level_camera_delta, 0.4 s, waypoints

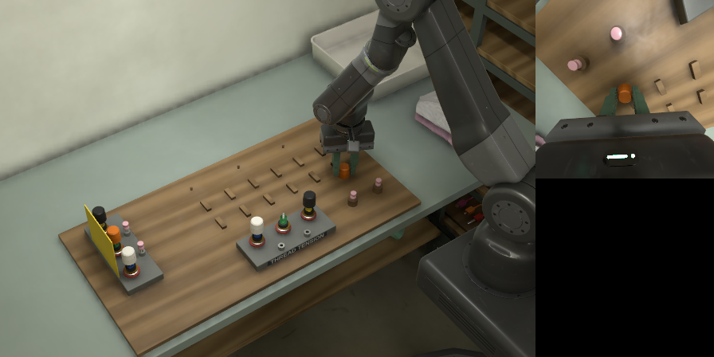R 168 1279 1324, 0 100 0, -99 0 -13, 26. Base. Camera 2091, 0 70 71, 100 0 0

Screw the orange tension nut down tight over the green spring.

R498481499500495500495 B500500500
